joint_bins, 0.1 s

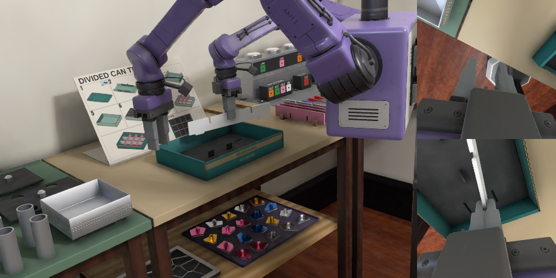R joints 112 33 63 99 -47 -88 32, 502 -120 905, -1 -1 -100, 80 -61 0, 4. L joints 154 20 4 103 -8 -62 23, 499 304 963, 0 0 -100, -7 -100 0, 32. Torso joints 704. Base. Camera -130 1225 1335, 45 -84 -32, -89 -44 -9

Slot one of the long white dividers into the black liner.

123 117 132 115 129 126 118 16 128 128 128 128 128 129 128 86 129 128 128 128
